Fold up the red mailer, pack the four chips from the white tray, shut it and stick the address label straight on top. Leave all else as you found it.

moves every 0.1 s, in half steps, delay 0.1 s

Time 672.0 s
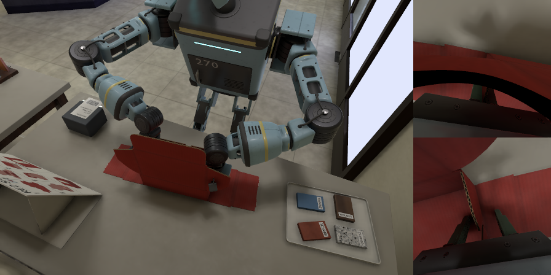C549 R456690380494598479404501529056e404613438 L513690360500600499404500529003e586617372

L497524497
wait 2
R496514499494498504500
R497498497484494507500
R498490495477496508500
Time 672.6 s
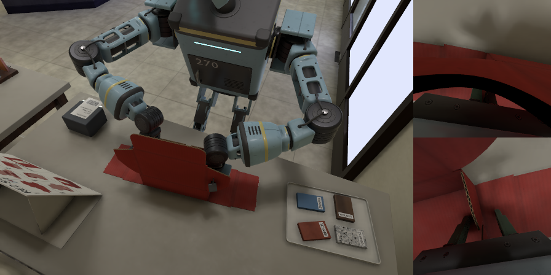C549 R456690380494597477404500528056e403613439 L513690360500600499404500529003e586617372

R498484495476498506500
R499488497483500504500
hold
R499502497500500500500
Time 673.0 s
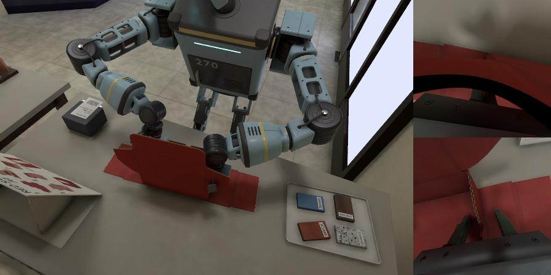C549 R456687379490592462403500526056e401613441 L513690360500600499404500529003e586617372

R499504497501500498495
hold
R499502497500500500495
hold
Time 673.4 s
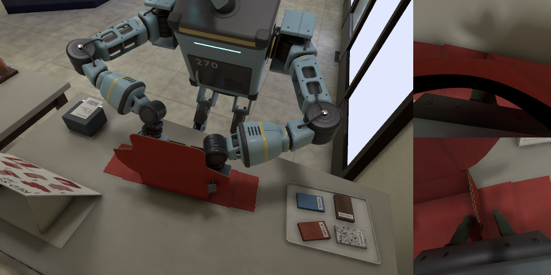C549 R456687379490592462404500526051e401613441 L513690360500600499404500529003e586617372

R499502497502500501495
hold
R499504497500500500495
hold
